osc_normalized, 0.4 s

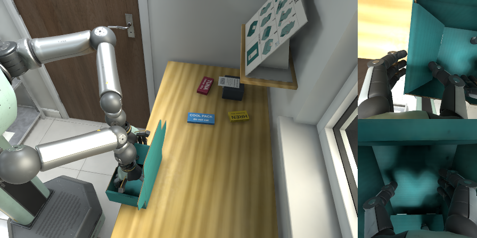R 582 70 820, -1 0 -100, -99 -12 1, 89, tips 0 -54 145, 23 52 146, 0 52 146, -23 53 146. L 555 209 863, 24 10 -97, 12 -99 -7, 47, tips 0 33 145, 23 -30 146, 0 -31 146, -23 -31 147. Base. Camera 888 -352 1810, -17 63 -76, 96 27 1

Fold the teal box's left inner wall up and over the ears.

[-0.002, 0.003, 0.001, 0.000, 0.000, 0.000, -0.17, 0.000, 0.000, 0.000, 0.000, 0.000, 0.000, 0.000, 0.000, 0.000, 0.000, 0.000, 0.000, -0.002, 0.006, -0.060, 0.057, 0.029, 0.000, 0.26, 0.000, -0.007, -0.003, 0.000, 0.000, 0.000, 0.000, 0.000, 0.000, 0.000, 0.000, 0.000, 0.000, 0.000, 0.000]
